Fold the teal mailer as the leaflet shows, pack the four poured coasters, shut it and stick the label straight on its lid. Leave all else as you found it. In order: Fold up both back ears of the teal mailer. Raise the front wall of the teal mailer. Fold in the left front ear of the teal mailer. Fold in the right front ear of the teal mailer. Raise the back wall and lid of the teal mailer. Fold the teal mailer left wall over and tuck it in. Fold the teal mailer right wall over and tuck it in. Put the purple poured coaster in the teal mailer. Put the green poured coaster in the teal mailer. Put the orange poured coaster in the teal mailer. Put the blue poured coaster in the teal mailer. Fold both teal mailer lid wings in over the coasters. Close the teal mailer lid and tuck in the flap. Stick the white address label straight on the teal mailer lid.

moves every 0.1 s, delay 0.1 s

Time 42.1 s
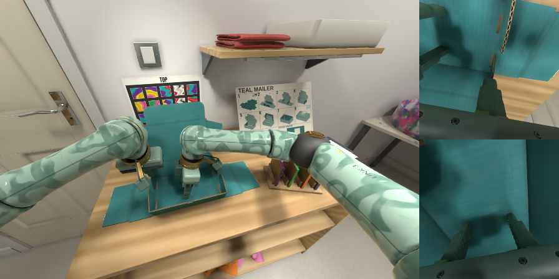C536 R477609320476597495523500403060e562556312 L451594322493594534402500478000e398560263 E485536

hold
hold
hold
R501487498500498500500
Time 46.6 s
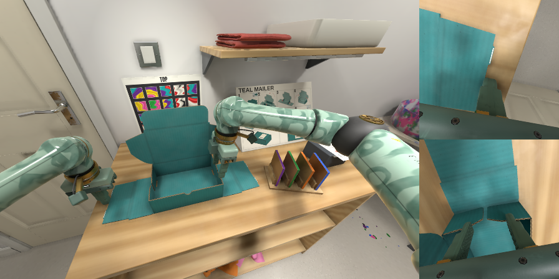C536 R507594330488599497527500404056e583544310 L414611307499600500403499474000e381565244 E485536

R501507499 L505491501
L505486501
L507480501
L509475502e501489506
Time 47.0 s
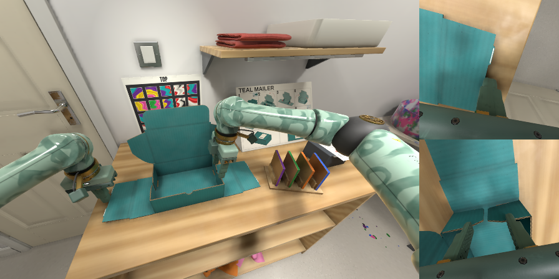C536 R507594330488599497527500404056e583544309 L415608308499600500403499474000e382563245 E485536

L511474503
L514477503
L520484505
L524494506
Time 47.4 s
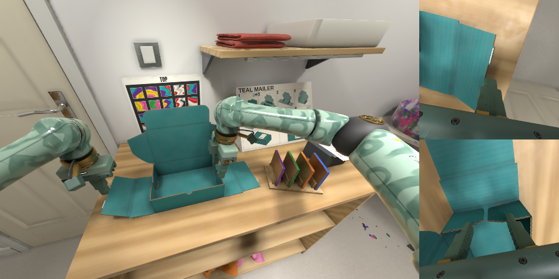C536 R507594330488599497527500404056e583544309 L419598309499600500403499474000e382557248 E485536

L525506506
L524515505
L521512505
L520502505500500499500
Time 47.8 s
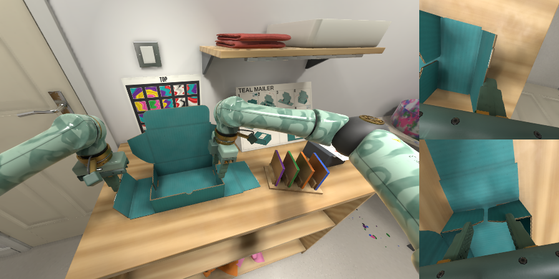C536 R507594330488599497527500404056e583544309 L428599311500600500403500474000e387557253 E485536

L520491506502500494500
L521485506503500489525e502505501
L518486505504500486500
L515489504504500486538
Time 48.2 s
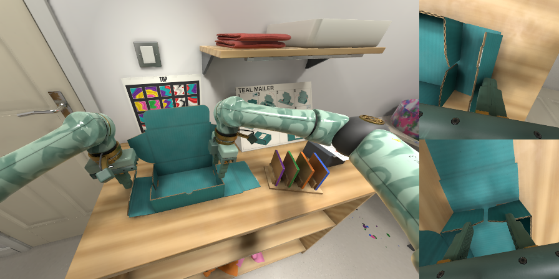C536 R507594330488599497527500404056e583544310 L436596313507600502404508474012e389558256 E485536

L513491504503500487500
L514494504503500488525
L514498504503500490500
L514500504502500492500
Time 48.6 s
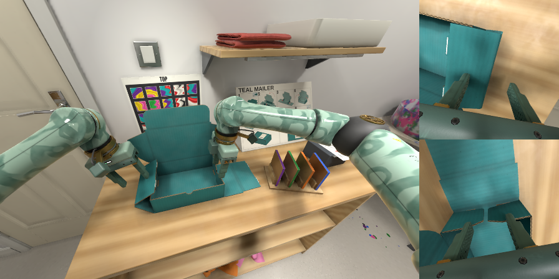C536 R507594329488599497527500404056e583544309 L442592315526596507407527475075e389561254 E485536

L519501505502500493500
L522501506502500494500
L515501503501500496500
hold
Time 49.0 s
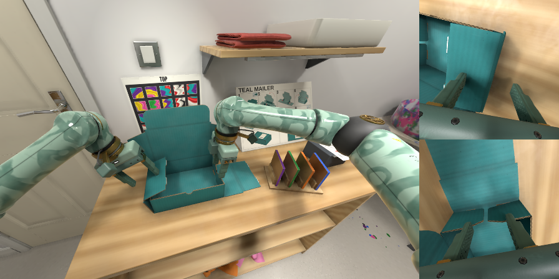C536 R507594329488599497527500404056e583544309 L450592317537592510411538476075e391565255 E485536

hold
L500500501
hold
L502500501500500500491
L509500503501500497500
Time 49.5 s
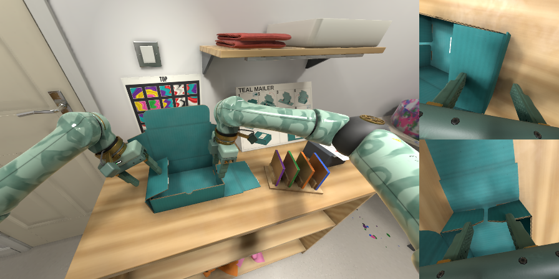C536 R507594329488599497527500404056e583544309 L451592317538592510411539476075e391566255 E485536

L516500506502501493487
L515500505502501493500
R501506499500500499507 L510501503501500496497e507509501
R501504499 L505503502499500503500
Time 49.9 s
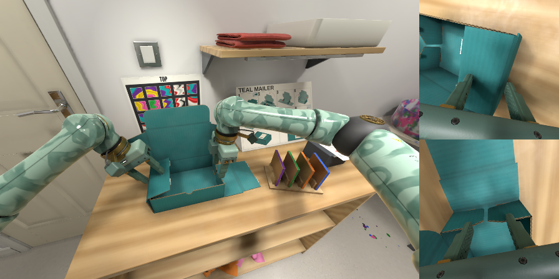C536 R507594329488599497527500404056e583544309 L456592319545589512414546478054e393568256 E485536

R501504498 L502507501497500510500
R501503499 L500510500496500514500
L499511500496500516492
L498511500498500517500
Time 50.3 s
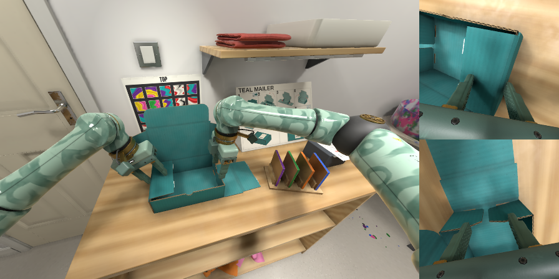C536 R507594329488599497527500404062e583544309 L457595319535593509410536477051e396566259 E485536

R500504499 L498512501500500517496
L497512501503499516500
L497514502505499515500
L498515503507499513497
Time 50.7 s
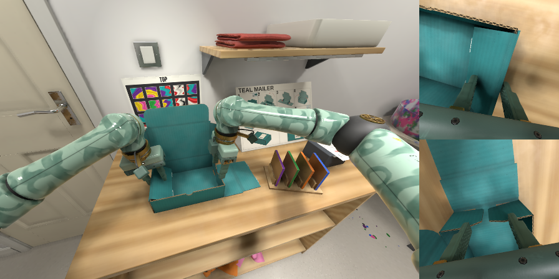C536 R507594329488599497527500404062e583544309 L456599319511599509404513476040e400561264 E485536

L498516503509499511493
L498517502510499507500
L497515502509500503489
L495509501506500502500e496514493
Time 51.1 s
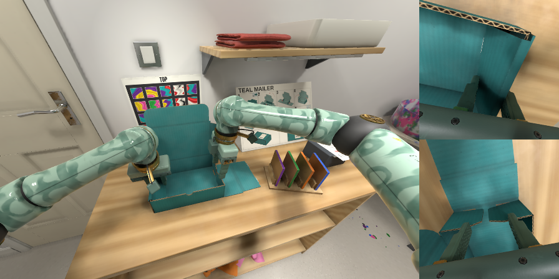C536 R507594329488599497527500404062e583544309 L455606321495598521403500475033e402564265 E485536

L495507500504500501490
L492506501505500502490
L491504502507499504490
L492503503510499505490
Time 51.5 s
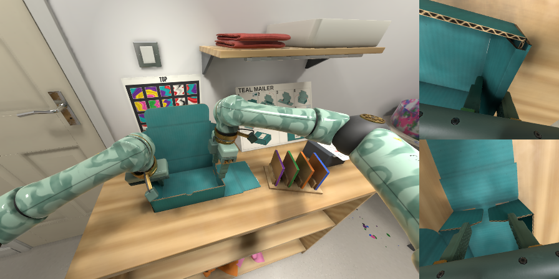C536 R507593329488599497527500404062e583544310 L453606321495595530403502476021e399567262 E485536

L494501505513500505492
L495499506514500505500
L497498506514499504500
L497504504510499503500
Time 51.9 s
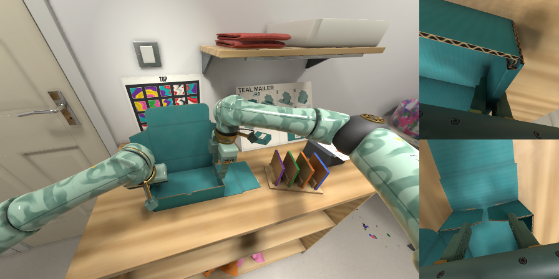C536 R507593329488599497527500404062e583544309 L452605322489589545403500476010e398569259 E485536

L498511502505499501500
L498518501
L498522500
L498518500
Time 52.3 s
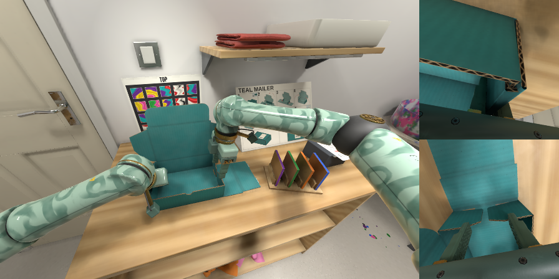C536 R507593330488599497527501404062e582544310 L452607323487584553403501476010e397573258 E485536

hold
hold
R500495500 L498513500500499501503
R501486500499501500460 L498513501500499501497
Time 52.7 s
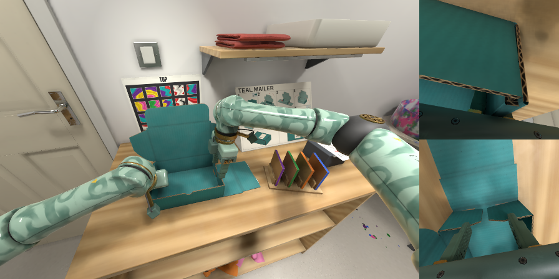C536 R507594330488599497527500404062e582544310 L451608323487584553403500476010e397573257 E485536

R504485501499508500460 L498510502501499500495
R509491500499515499460 L498507504502500500500
R511494501499519498468 L498505506
R511495501498520498500 L497503506503501501500
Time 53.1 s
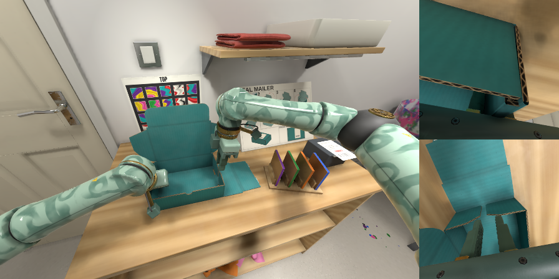C536 R509588329488599497516499401023e584540309 L452608323488585551403500476013e397573258 E485536

R511494501498520498500 L497503504
R512494500498519498500 L495503502
R511494500498519498500 L494503501
R511496500498520498500 L494503501
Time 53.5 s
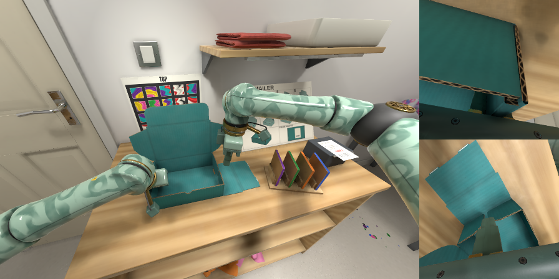C536 R515586329490599498487496401000e588535307 L451608323488585551403500477009e397573257 E485536

R512499502499520498500 L494503500
R513502504500519498500 L494503500
R512504506500519497500 L494503500
R512505506499520497500 L493503500
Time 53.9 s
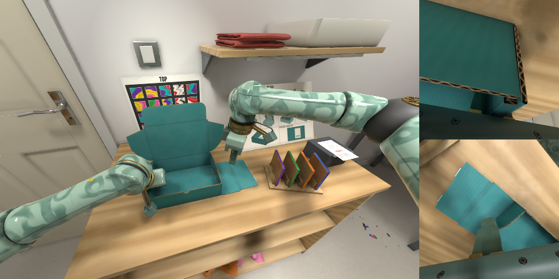C536 R520585330492600499459496409000e592533305 L449608323488585551403500476009e396572256 E485536

R512505506499519497500 L494503499
R513505506500519497500 L494503499
R513505506500519497500 L494503499
R512505505500520498500 L494503499
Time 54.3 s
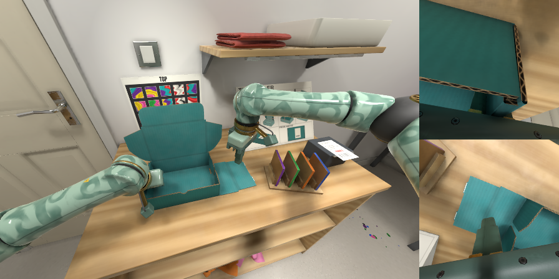C536 R525588333496600499434497425000e593531304 L447608323488585552403500476009e394572255 E485536

R513506505500520498500 L494503500
R514509506500519498500 L494503500
R517517509500519498500
R519526510500519499500
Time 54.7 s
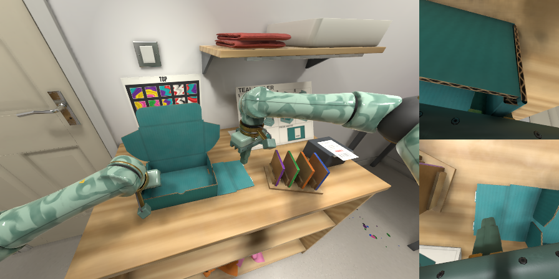C536 R531591335499600500415499447000e596531303 L446608322488585551403500476009e393572254 E485536

R521530511500520500500
R519528510500518500500
R512518506500511500500
R504506502
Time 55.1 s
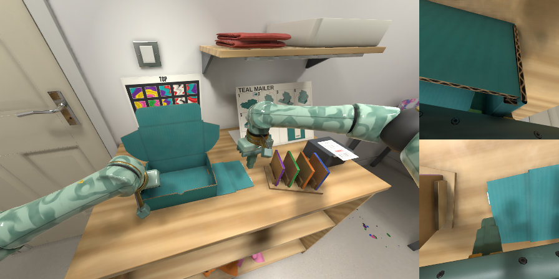C536 R539602340500600499404500473000e600536302 L445608322488585551403500476009e393572254 E485536

hold
hold
hold
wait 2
R498499500
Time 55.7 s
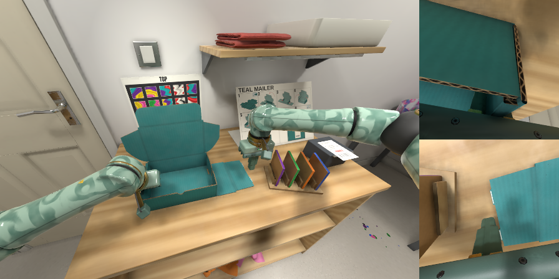C536 R540604340500600500403500476000e600537301 L446608322488585551403500476009e393572254 E485536

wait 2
R500500500
hold
R500505503
R498515508
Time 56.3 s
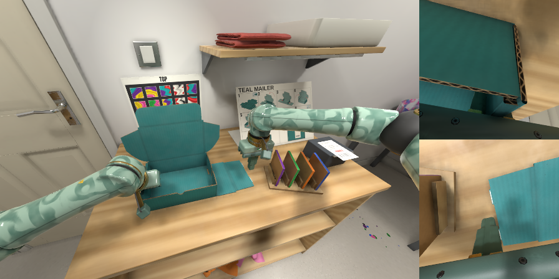C536 R540604341500600500403500476000e600537302 L445608322488585551403500476009e393572254 E485536

R497518509501499499500
R498515505
R496508500
R492503498
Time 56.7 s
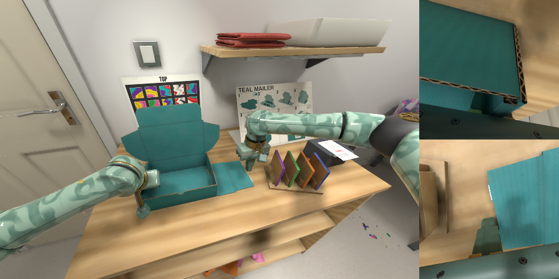C536 R539610343501600500403501475000e598540303 L446608322488585551403500476009e393572254 E485536

R490500497
R493498498
R495494498
R495488499
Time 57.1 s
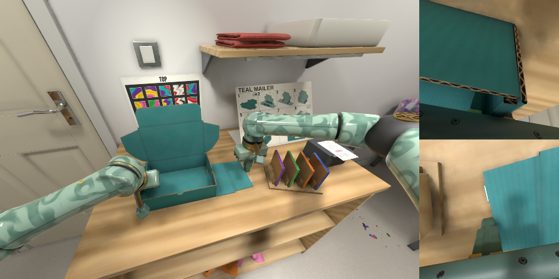C536 R538610343501600501403502476000e596540304 L445608322487585551403500477009e393572253 E485536

R494482498
R492477498
R490474497
R487474496
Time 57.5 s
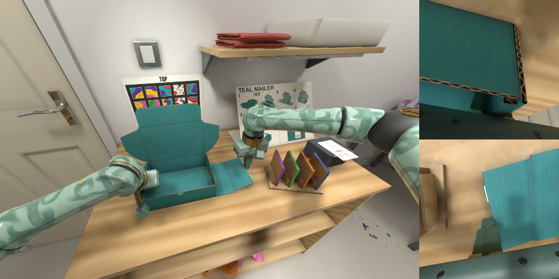C536 R536603343501600501403501476000e596537304 L445608322487585551403500476009e393572253 E485536

R483480495
R478490494
R476501494
R477511494
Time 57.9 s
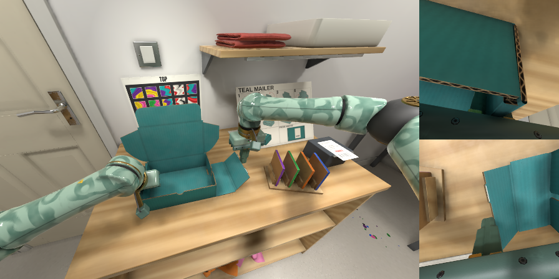C536 R530595341501600501403501476000e592532305 L445608322487585551403500476009e393572254 E485536

R479513495
R480506495
R480496495499500504500
R479488495498500509500
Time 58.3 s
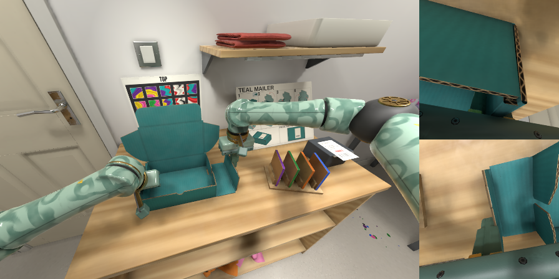C536 R521599339501600501403501476000e585534308 L445608322488585551403500477009e393572253 E485536

R480485495497500513525
R484487496496500514500
R486490497496500514532
R487494497497500512500
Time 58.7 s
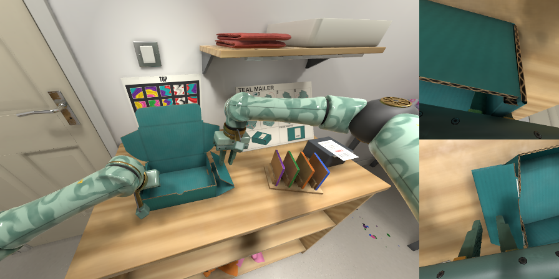C536 R514594337485599496404484476025e587534308 L445608322488585551403500477009e393572253 E485536

R486496497498500511525
R486499497498500509500
R484500496498500507500
R479501495498500507500
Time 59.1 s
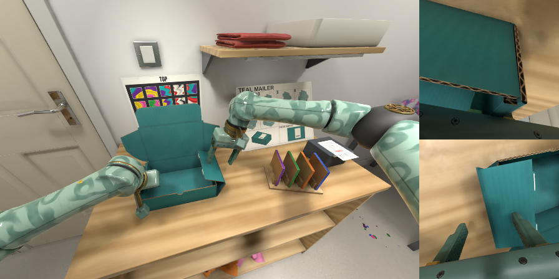C536 R508592336469595492408468477075e589537307 L445608322488585551403500477009e393572253 E485536

R481501495499500506500
hold
R498500499
hold
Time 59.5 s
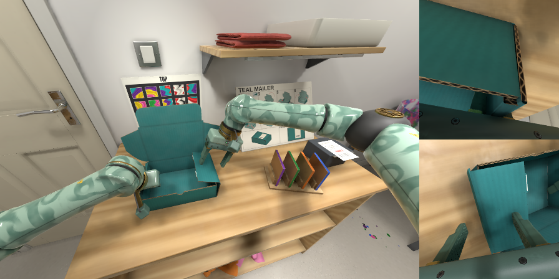C536 R501592334462592491411461478075e587540308 L445608322488585551403500477009e393572253 E485536

hold
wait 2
R500501500
hold
hold
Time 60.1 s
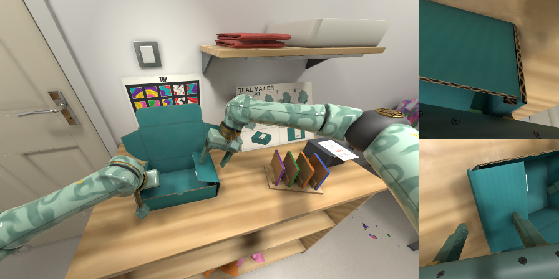C536 R501592334462592491411461478076e587540308 L445608322488585551403500477009e393572253 E485536

hold
R493500498499501503491
R486500495498501507479
R486499495498501507500
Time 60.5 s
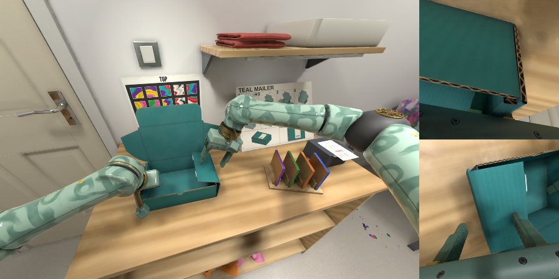C536 R500592334460591491411459478070e587540308 L445608322488585551403500477009e393572253 E485536

R490500497499501504497
R495503498501500497500
R498507499502500490500
R500510500503500486500
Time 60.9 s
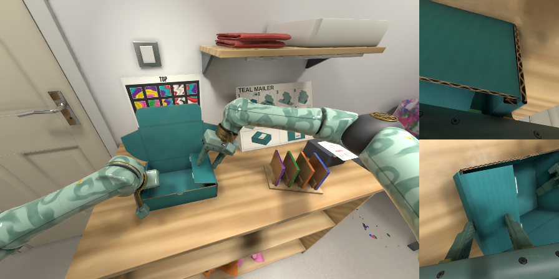C536 R496592332456589490413455480052e586542308 L445608322488585551403500477009e393572253 E485536

R501511501504500485492
R502511501506500484500
R502512502507500485496
R502512503510501486500
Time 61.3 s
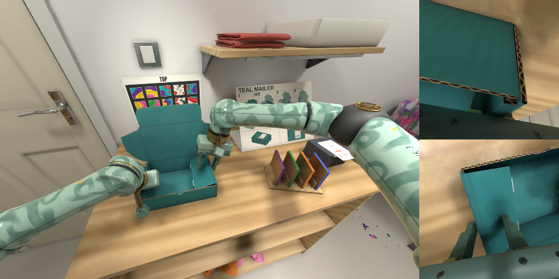C536 R496596332477597496405476478044e577537311 L445608322488585551403500477009e393572254 E485536

R502513504512501488497
R502514503513501491500
R501516503512501495496e491497501
R501516503511500498500
